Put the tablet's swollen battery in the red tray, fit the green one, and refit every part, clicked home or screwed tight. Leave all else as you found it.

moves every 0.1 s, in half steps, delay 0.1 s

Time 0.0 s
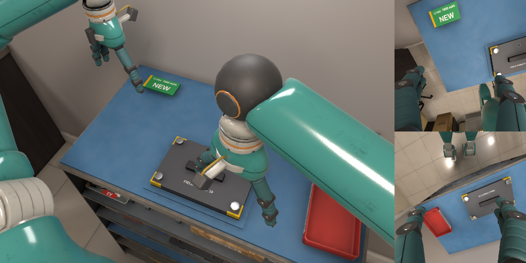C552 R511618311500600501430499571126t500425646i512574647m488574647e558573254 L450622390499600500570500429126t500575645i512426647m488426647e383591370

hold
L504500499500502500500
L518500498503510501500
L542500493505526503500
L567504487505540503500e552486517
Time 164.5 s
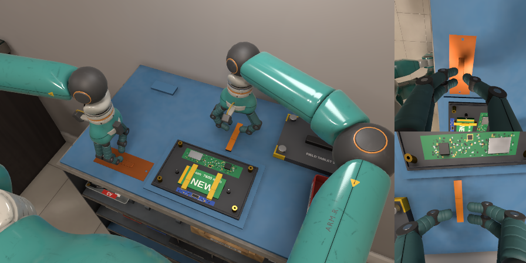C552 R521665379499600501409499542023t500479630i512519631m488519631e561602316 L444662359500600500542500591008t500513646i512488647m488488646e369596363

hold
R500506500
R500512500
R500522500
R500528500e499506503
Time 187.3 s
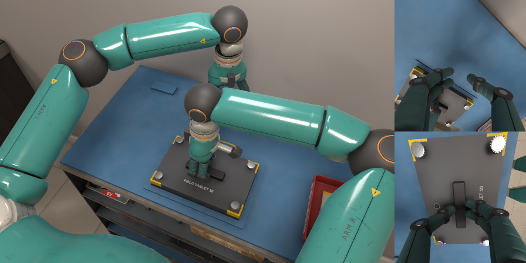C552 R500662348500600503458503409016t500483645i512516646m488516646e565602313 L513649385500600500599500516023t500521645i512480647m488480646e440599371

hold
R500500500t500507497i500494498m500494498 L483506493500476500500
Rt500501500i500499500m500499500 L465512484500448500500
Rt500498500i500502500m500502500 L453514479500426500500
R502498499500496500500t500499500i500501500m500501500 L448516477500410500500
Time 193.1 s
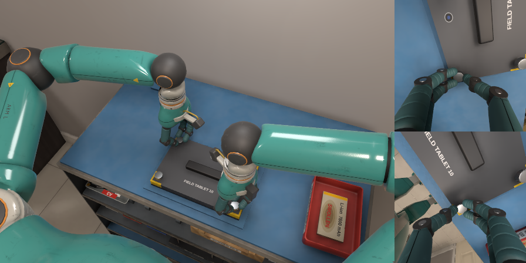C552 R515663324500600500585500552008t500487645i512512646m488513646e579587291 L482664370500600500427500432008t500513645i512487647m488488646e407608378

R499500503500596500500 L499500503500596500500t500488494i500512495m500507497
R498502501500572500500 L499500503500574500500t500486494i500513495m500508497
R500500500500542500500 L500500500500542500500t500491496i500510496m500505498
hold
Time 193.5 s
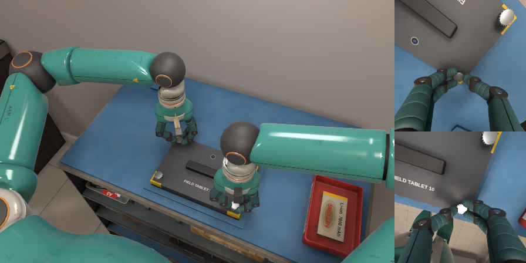C552 R515663325500600500600500490008t500488645i512512646m488513646e577584291 L482664370500600500400500491008t500513644i512487647m488488646e407611379

hold
Rt500511496i500492497m500491497 Lt500493497i500507497m500504499
R500500500500494500500t500504499i500497499m500497499 L500500500500494500500t500498499i500503499m500501499
R499500498500470500500t500499500i500501500m500501500e498500501 L500500500500470500500t500501500i500499500m500499500e499490498
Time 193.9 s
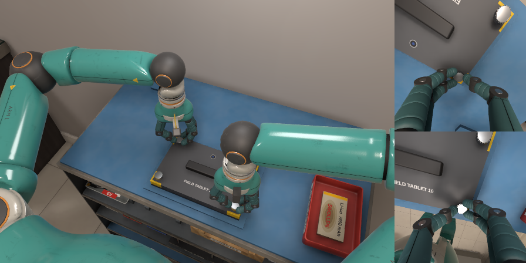C552 R515663325500600500599500488009t500487645i512512646m488513646e577584290 L482664370500600500400500492009t500513645i512486647m488487646e407611379

R499502498500442500500t500498500i500502500m500502500 L499500498500442500500t500502500i500498500m500498500
R499502498500414500500t500497500i500503500m500503500 L499500498500414500500t500503500i500496500m500497500
R501500497500394500500t500496500i500504500m500504500e507516502 L501500497500396500500t500504500i500496500m500496500
R501500497500386500500t500495500i500505500m500505500 L501500497500388500500t500504500i500495500m500495500
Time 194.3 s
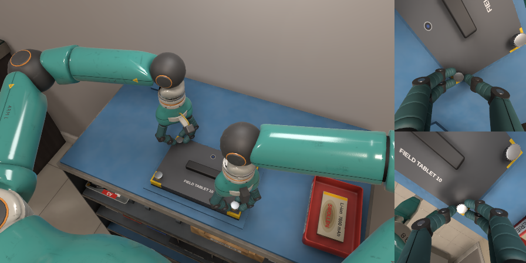C552 R515663324500600500592500538015t500484645i512516647m488516646e578586291 L482664370500600500417500444015t500516645i512483647m488484646e407609379

R501500497498386501500i500504500 L501500497499386498500t500504501i500497500e502488499
R504500499498386501500t500497500i500502500m500502500 L504500499499384498500
R503500501501386502500e508512498 L504500501500384500500
R504500499501386502500 L504502501500386500500e503484497
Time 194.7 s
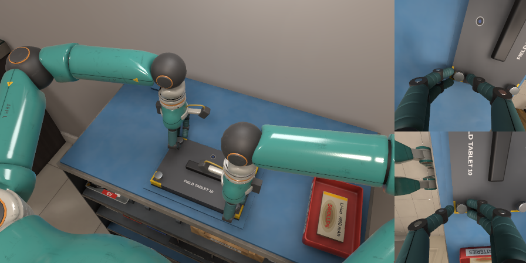C552 R515663324500600500530500595023t500480645i512520647m488520647e580589291 L482664369500600500489500401023t500520646i512480647m488480646e407607378

R504498499500386500500 L503498501499386498500
R503500501500386500500 L501498502499386498500
R501502502500384500500 L503502501500384500500
R503500503500384500500e505514503 L503500501500384500500e504486494
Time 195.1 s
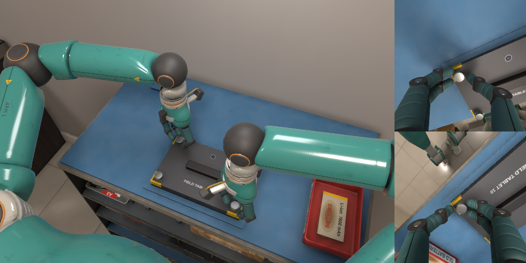C552 R516663324500600500446500584024t500479645i512520647m488520647e581593291 L483664370500600500569500428023t500520646i512480647m488480646e408605378

R503500503500384500500 L501500502500384500500
R501500502500386500500 L499500503499386498500
R499500503500386500500e500514506 L501500502499386498500
R499500504500384500500 L499500503500384500500e501484496
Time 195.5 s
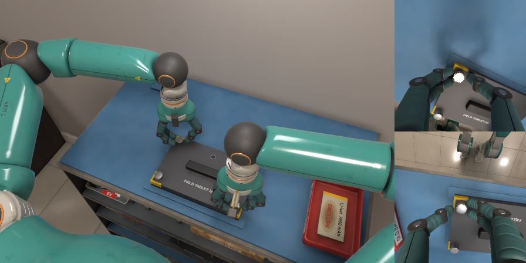C552 R516663324500600500401500512024t500479645i512520647m488520647e583597292 L483664370500600500600500507023t500520646i512480647m488480646e408602377

R499500503500386500500 L499500503500386500500
R501500502500386500500e501512504 L499500503499386498500
R499500503500386500500 L499500503499386498500
R497500503500384500500 L496500501500384500500e501484496
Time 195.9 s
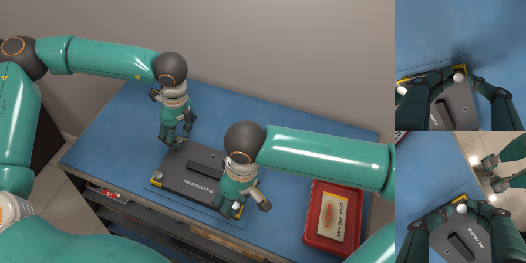C552 R516663325500600500420500440024t500479645i512520647m488520647e583600293 L483664371500600500567500574023t500520646i512480647m488480646e408599376

R498500501500384500500 L498500501500384500500
R498500501500386500500 L498498501499386498500
R498500501500386500500t500504500i500495500m500496500e499512504 L497500499497386499500t500495500i500505500m500503500e498484494
R497500499500384500500m500495500 L497500499499384498500m500504500
